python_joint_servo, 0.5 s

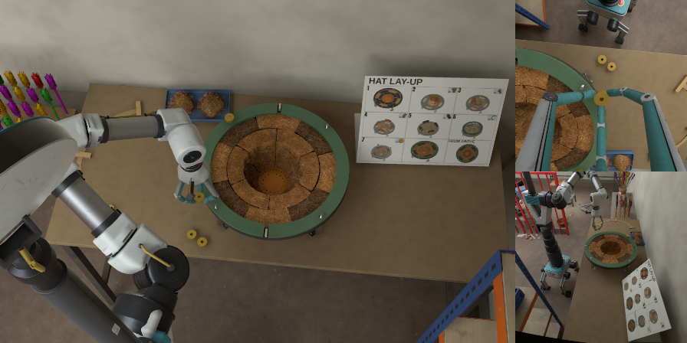R joints 125 13 92 130 -108 -64 -126, 92 -513 168, 0 0 -100, 97 -23 0, 24, tips 0 -18 198, 17 9 199, -16 9 199. Torso joints 310. Base. Camera -336 156 1748, 17 -44 -88, -95 -31 -2
arm.servo_j([2.187, 0.231, 1.604, 2.275, -1.892, -1.114, -2.192])
arm.gripper.move(0.024)
arm.move_thumb(0.000, -0.018, 0.198)
arm.move_index(0.017, 0.009, 0.199)
arm.move_middle(-0.016, 0.009, 0.199)
torso.move(0.310)
base.move(0.000, 0.000, 0.000)

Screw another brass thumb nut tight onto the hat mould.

arm.servo_j([2.320, 0.302, 1.536, 2.273, -1.993, -1.030, -2.759])
arm.gripper.move(0.009)
arm.move_thumb(0.000, -0.010, 0.196)
arm.move_index(0.004, 0.002, 0.194)
arm.move_middle(-0.003, 0.002, 0.195)
